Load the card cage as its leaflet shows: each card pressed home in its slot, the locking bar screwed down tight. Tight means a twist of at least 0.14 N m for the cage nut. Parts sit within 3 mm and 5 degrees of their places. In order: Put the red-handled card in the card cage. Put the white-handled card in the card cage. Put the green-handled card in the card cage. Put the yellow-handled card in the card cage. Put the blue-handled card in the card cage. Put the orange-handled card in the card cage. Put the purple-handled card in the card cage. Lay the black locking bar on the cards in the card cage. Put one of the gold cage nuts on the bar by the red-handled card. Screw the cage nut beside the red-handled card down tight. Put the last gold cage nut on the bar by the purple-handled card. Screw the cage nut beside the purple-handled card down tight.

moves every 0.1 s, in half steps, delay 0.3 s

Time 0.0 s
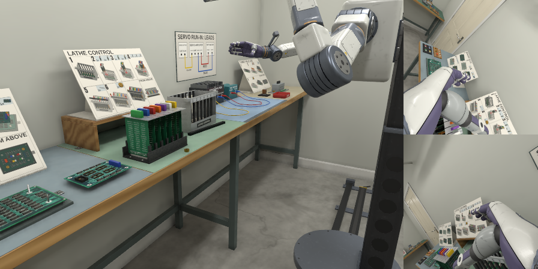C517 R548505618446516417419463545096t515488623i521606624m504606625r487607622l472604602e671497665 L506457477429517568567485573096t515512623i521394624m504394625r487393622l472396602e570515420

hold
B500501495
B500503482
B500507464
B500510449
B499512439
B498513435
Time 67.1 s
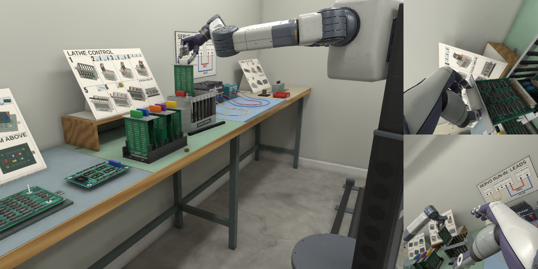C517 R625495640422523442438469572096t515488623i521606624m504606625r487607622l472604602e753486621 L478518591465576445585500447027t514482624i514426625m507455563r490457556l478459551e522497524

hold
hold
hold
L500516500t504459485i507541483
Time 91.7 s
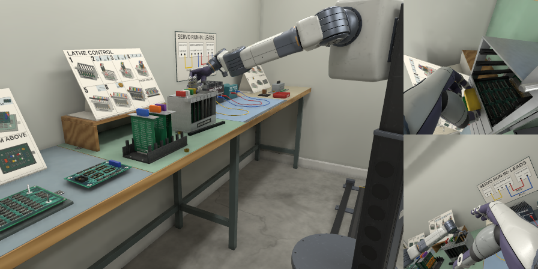C517 R625495639422523442438468572096t515488623i521606624m504606625r487607622l472604602e753486621 L486553604465575444585501447027t512482624i514426625m507455563r490457556l478459551e532514536

hold
hold
L502494499t501472493i505529492
L503490498t500490499i501510499
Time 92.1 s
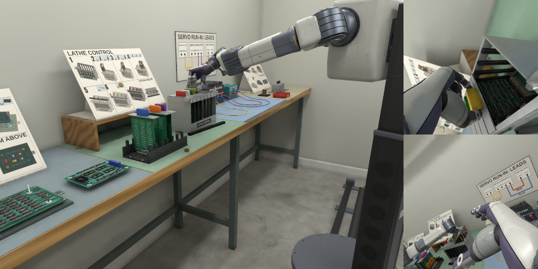C517 R624495640422523442438469572096t515488623i521606624m504606625r487607622l472604602e753486621 L486552604465575444585499447027t515483624i514427625m507455563r490457556l478459551e531514535

L503472498t500501500i500499500
L501450495t499503500i499497500
L494432478t499505499i499496499
L486436453t499511499i500488499m500501505r500501502l500500503
L470462422t500509500i501490500m500501506r500502506l500501503
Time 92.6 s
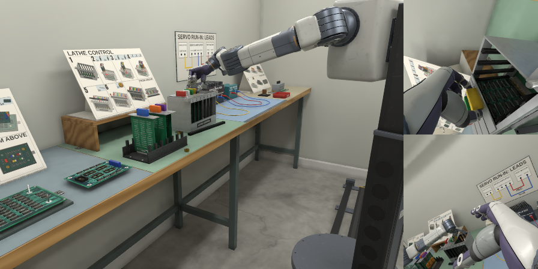C517 R624495640422523442438469572096t515488623i521606624m504606625r487607622l472604602e753486621 L486551604466575444584499446029t516484625i514425626m507455563r490457556l478459551e531513535

L458488402t500505500m500500506r500501504l501502506
L454502392i501499500m500500506e465498395
L456500391t500499500m500500505r500500502l500500503
L458500390500500500500m500501504l500500502
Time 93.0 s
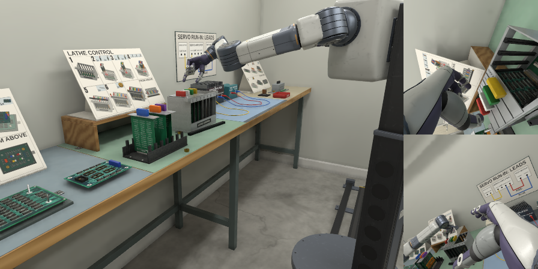C517 R625495640422522442438468572096t515488623i521606624m504606625r487607622l472604602e753486621 L483539596465575444584500447043t515493624i514415625m507456566r490458559l478459553e526509527

L458500390r500500502l500500502
L456500391r500500502
L456500391r500500502
L455500389r500500502
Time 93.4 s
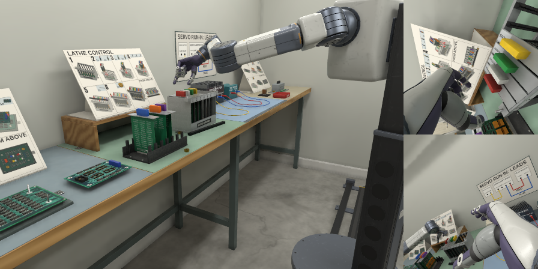C517 R625495640422523442438468572096t515488623i521606624m504606625r487607622l472604602e753486621 L474539574465575444584499446044t515493624i515414625m507456573r490459562l478460558e520509505

L456500391e508470400
L456500391r500501501e512466404
L457500393r500501501e517464408
L456502391
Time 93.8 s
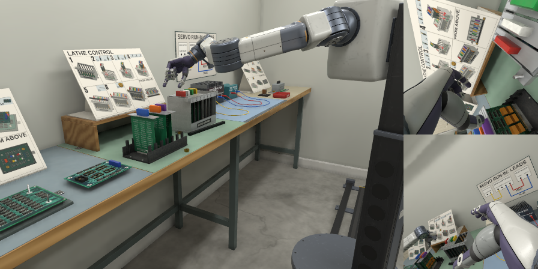C517 R625495640422523442438469572096t515488623i521606624m504606625r487607622l472604602e753486621 L464539549465575444584499446043t515493624i515414625m507457574r490459565l478461559e519505479

L456500391
L456500391
L457502393
L460516403503500501500
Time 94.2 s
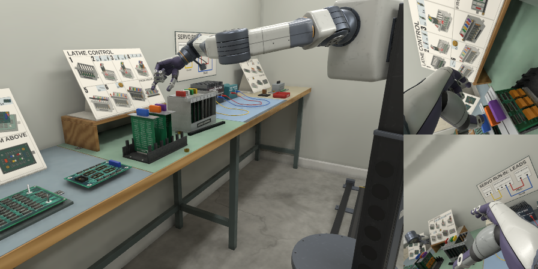C517 R625495640422523442438469572096t515488623i521606624m504606625r487607622l472604602e753486621 L456539530465575444584499446043t515493624i515414625m507457574r490460566l478461559e522499466

L466536416
L480556447
L491566477
L498558497
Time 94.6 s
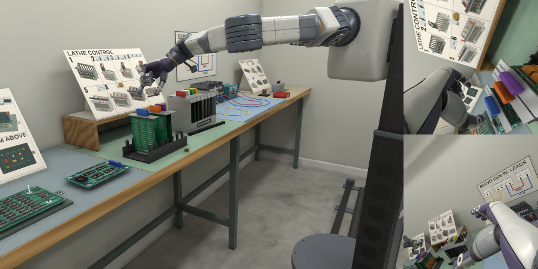C517 R625495640422523442438468572096t515488623i521606624m504606625r487607622l472604602e753486621 L448540508465576444584499446043t515493624i515414625m507457574r490460566l478461559e528491452

L499544503
L501524502
hold
hold
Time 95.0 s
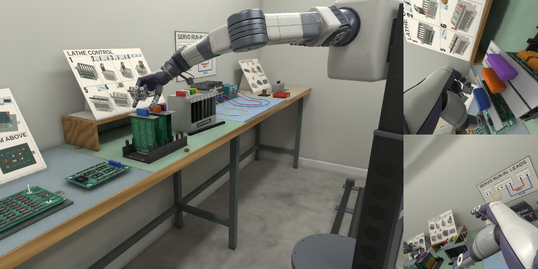C517 R625495640422523442438469572096t515488623i521606624m504606625r487607622l472604602e753486621 L445551501465576445584500446043t515493624i515414625m507457574r490460566l478461559e529491450

hold
hold
L500502496t500488500i500513500
L499504491498500501500
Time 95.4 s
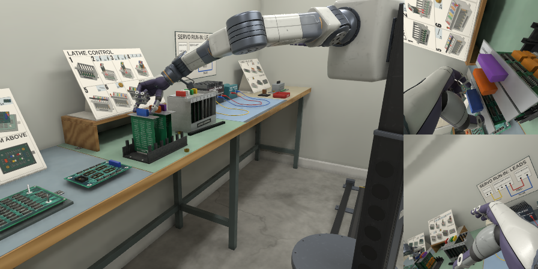C517 R625495640422523442438468572096t515488623i521606624m504606625r487607622l472604602e753486621 L445554502465576445584500446043t515493624i515414625m507457574r490460566l478461559e528492451

Lt500488500i500512500
Lt500495500i500499500
L499502498t501493499i501510498m500500499r500500499
Lt502483497i503522495m500500497r500500497l500500498
Lt502475494i504531492l501500497
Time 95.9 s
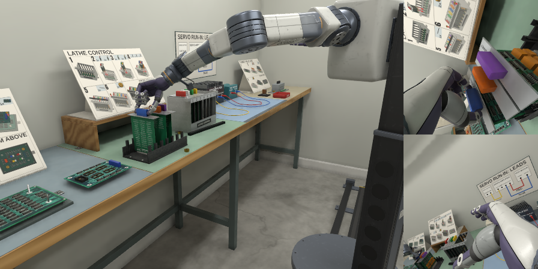C517 R625495640422523442438469572096t515488623i521606624m504606625r487607622l472604602e753486621 L445555501465575444584500446029t515484624i515424625m507457574r490460566l478461559e529492450

Li504529492m500500497r500500497
Lt502472493i504530491m500500497r500500497l501499498
Lm500500497r500500497l500500498
Lm500500497r500500497l500500498
L500498500m500500497r500500497l500500498
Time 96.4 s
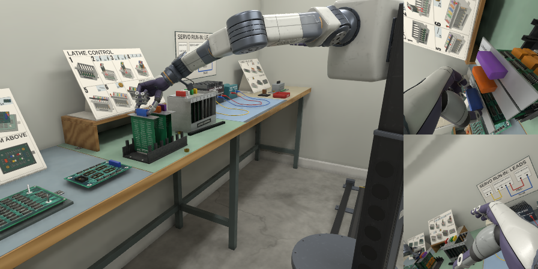C517 R625495640422523442438469572096t515488623i521606624m504606625r487607622l472604602e753486621 L445555500465575444584500446027t515482624i515426625m507457571r490460563l479460557e529492450

L503480501
L503456501m500500497r500499498l500499498
L504428502
L505412504
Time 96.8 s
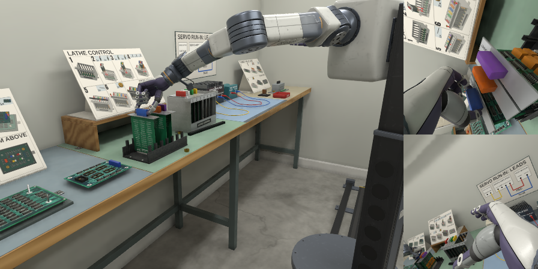C517 R625495640422523442438469572096t515488623i521606624m504606625r487607622l472604602e753486621 L445555500465575444585500447026t515482624i515426625m507457567r490460559l479460554e529492450

L505396504m500499499r499499499l500499498
L503388501
L500382500
L500382500t502471492m500499499r500499499
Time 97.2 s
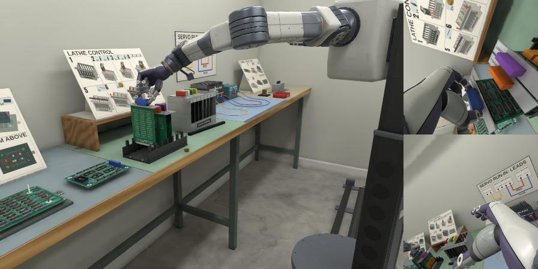C517 R625495640422523442438469572096t515488623i521606624m504606625r487607622l472604602e753486621 L446540501465575444584500447027t515483624i516426625m507457564r490459558l478459552e530488448

L504386511
L511396526
L524430560
L537470590e463526566
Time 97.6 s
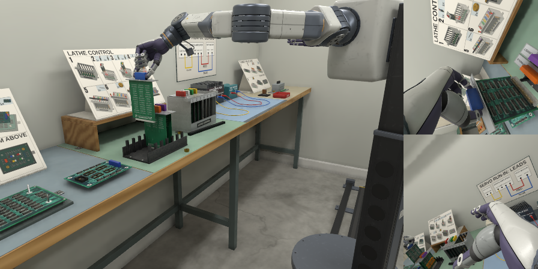C517 R625495640422523442438469572096t515488623i521606624m504606625r487607622l472604602e753486621 L446520501465575444584500446027t516483624i516426625m507455563r490458557l478458551e530486447

L545494611e464528575
L544498613e464526587
L546500612e468526591
L547500609e473524595
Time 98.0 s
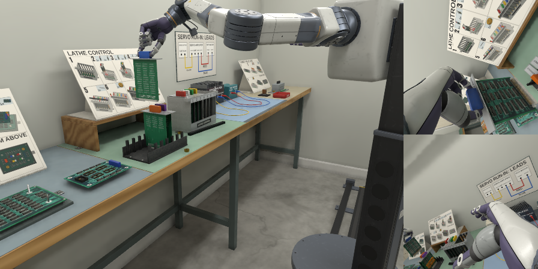C517 R625495639422523442438469572096t515488623i521606624m504606625r487607622l472604602e753486621 L451505514465575445584500446027t516482624i516426625m507455562r490458556l478458551e524491460

L547500609e479520597
L545500611e483514604
L546500612e488510605
L546500612e494504604
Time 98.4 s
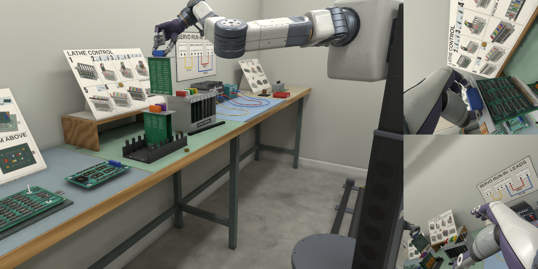C517 R624495640422523442438468572096t515488623i521606624m504606625r487607622l472604602e753485621 L460505534465575444584500446027t516482624i516426625m507455562r490458556l478458551e519495474

L547500609
L546498608
L547498609
L546500612
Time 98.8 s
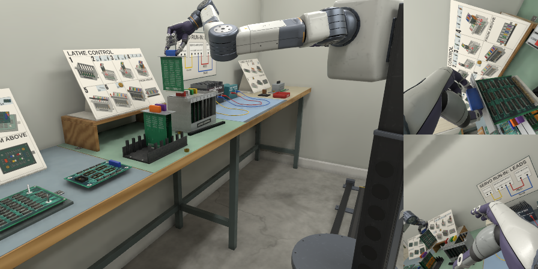C517 R624495640422523442438469572096t515488623i521606624m504606625r487607622l472604602e753486621 L469505556465575444584500446027t516482624i516426625m507455562r490458556l478458551e517497494

L548500611
L547500609
L547498609
L545502606
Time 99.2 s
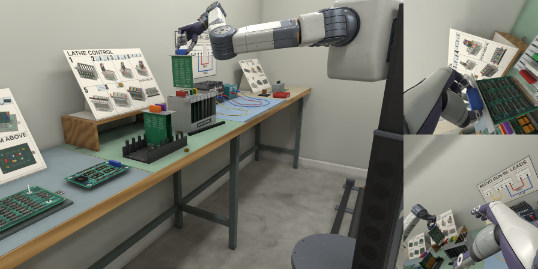C517 R624495640422523442438469572096t515488623i521606624m504606625r487607622l472604602e753486621 L479505581465575444585500447027t516482624i516426625m507455562r490458556l478458551e521497521

L538516591
L530534573e537496557
L517544541e521510532
L505544513e506518506
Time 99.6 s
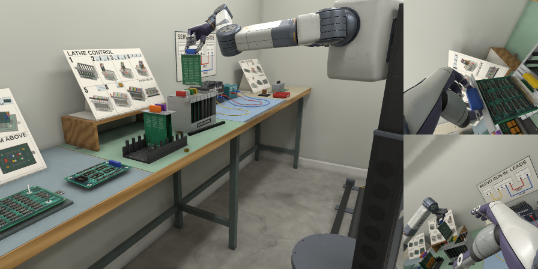C517 R625495640422523442438469572096t515488623i521606624m504606625r487607622l472604602e753486621 L487505600465575444585499447027t516482624i516426625m507455562r490458556l478458551e527495537

L499532498
hold
hold
hold
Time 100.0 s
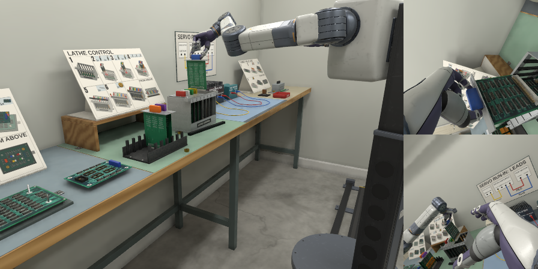C517 R625495640422523442438469572096t515488623i521606624m504606625r487607622l472604602e753486621 L491514610465575444585500447027t516482624i516426625m507455562r490458556l478458551e532497544

hold
hold
L493502497500498500500
L488508496
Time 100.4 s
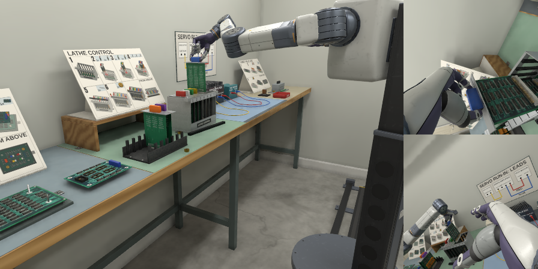C517 R625495640422523442438469572096t515488623i521606624m504606625r487607622l472604602e753486621 L491515610465575444584500446027t516482624i516426625m507455562r490458556l478458551e532497544

L491516496
L496520498
L500520500
L500518500
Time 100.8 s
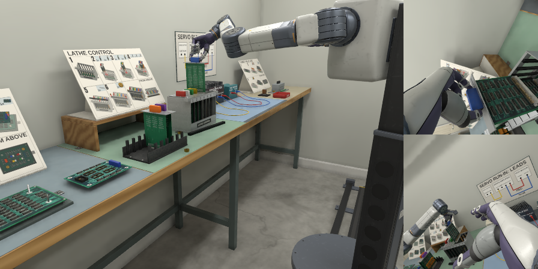C517 R625495640422523442438469572096t515488623i521606624m504606625r487607622l472604602e753486621 L490515610465575444585500447027t516482624i516426625m507455562r490458556l478458551e532497544

L500512500
hold
hold
hold
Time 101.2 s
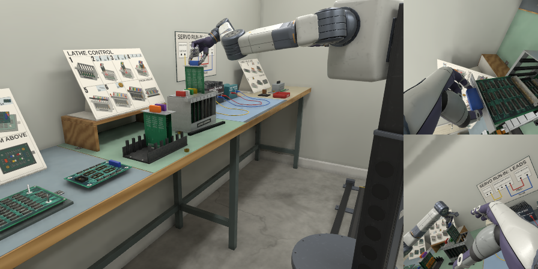C517 R625495640422523442438469572096t515488623i521606624m504606625r487607622l472604602e753486621 L489519610465575444585500447027t516482624i516426625m507455562r490458556l478458551e532499543

L503516505t504459486i505540484r500499500
L504534507t504455482i506544480
L507556508t505453481i507546479
L504568507
L502578503
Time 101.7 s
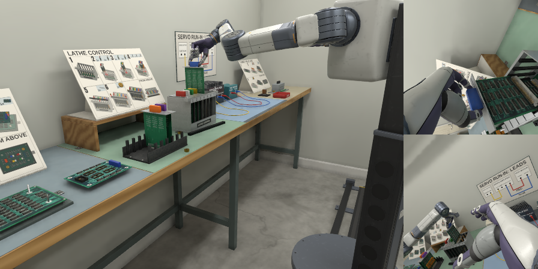C517 R625495640422523442438469572096t515488623i521606624m504606625r487607622l472604602e753486621 L489521610465575444585500447027t516482624i516426625m507455562r490458556l478458551e532500543

L500584500t506457483i508545481
L500582500t505459485i507543483
L498574501t505461486i507541484
L498556501t505463487i507540485
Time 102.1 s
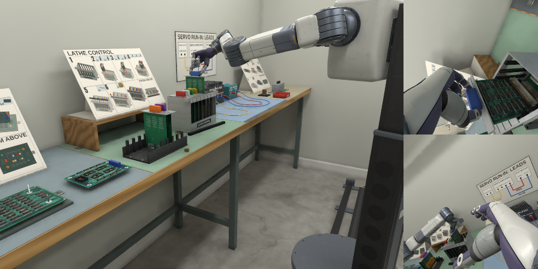C517 R625495640422523442438469572096t515488623i521606624m504606625r487607622l472604602e753486621 L491536611465575444585500447026t515481624i514425625m507455562r490457556l478458551e534509543

L500540500t504464488i505538486
L500534500i506537487e502508499
L499540498t505465489i505536488
L499538503t504462487i503540485
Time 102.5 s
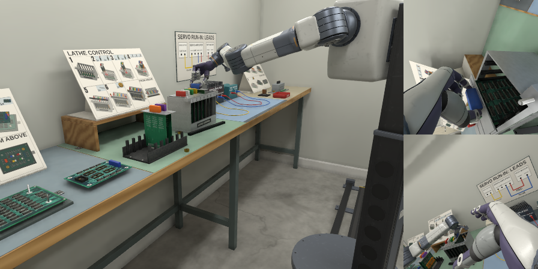C517 R625495640422523442438468572096t515488623i521606624m504606625r487607622l472604602e753486621 L490548611465575444585500447027t514482624i514426625m507455562r490457556l478458551e536513543

L501540502t505460486i503541484
L501536502t504459485i503543482
L497526499i506542483
L496508498t507462487i507541484
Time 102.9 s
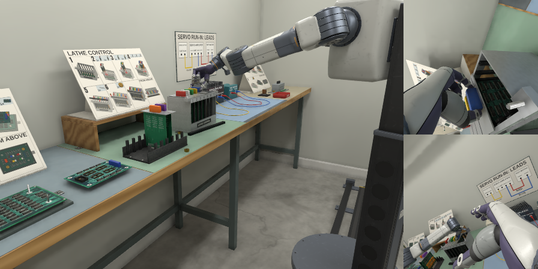C517 R625494639422523442438468572096t515488623i521606624m504606625r487607622l472604602e753486621 L490552611465575444585501448027t515482624i518426625m507455562r490457556l478458551e537515543

L496490498t508463488i507540485
L496488498
L497490499t504464489i506538487
hold
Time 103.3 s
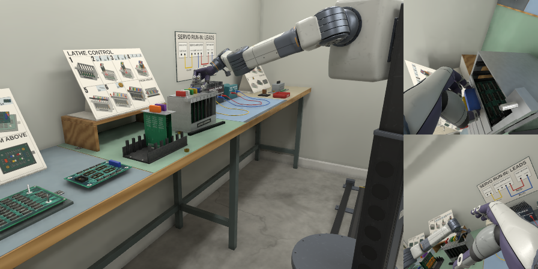C517 R625495639422523442438468572096t515488623i521606624m504606625r487607622l472604602e753486621 L491553611464575444585501448026t511481624i514425625m507455562r490457556l478458551e537515543

Lt501465489i504536487
Li503535487
L503496501t500481497i500518496
L508502502t497499500i494502500
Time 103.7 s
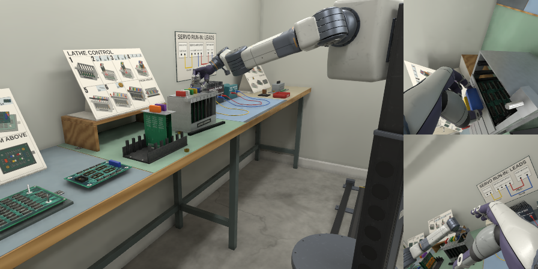C517 R625495640422523442438469572096t515488623i521606624m504606625r487607622l472604602e753486621 L490552611465575444585500447027t515482624i516426626m507455562r490457556l478458551e536515542

L510494506t494501500i490497500
L505466501t497504499i497496499
L498444485t499510499i498491499m500501503r500501502l500501501
L487438459t499511499i497486499m500501506r500500504l501502505
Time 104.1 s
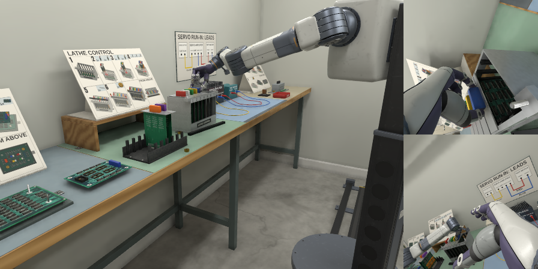C517 R624495639422523442438469572096t515488623i521606624m504606625r487607622l472604602e753486621 L490551611465575444585501448029t517484625i520425626m507455562r490457556l478458551e536514542

L471452429t500507500i497492500m500500507r500502506l500501504
L461476404t500501501i498498500m500500506r500501503l501502504e448494410
L456496391m500500505r500500502l500501504e451502392
L456500387t500498500m500501504r500500502l501501504
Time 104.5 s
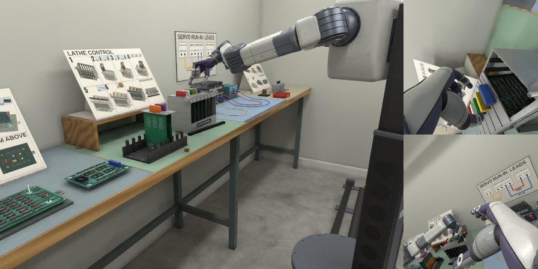C517 R625495640422522442438468572096t515488623i521606624m504606625r487607622l472604602e753486621 L490542608465575444585500447042t515492624i517416626m507456565r490458558l478459552e533512539

L457500386
L458500387r500500502
L457500388r500500502l500500501
L456500387m500500501
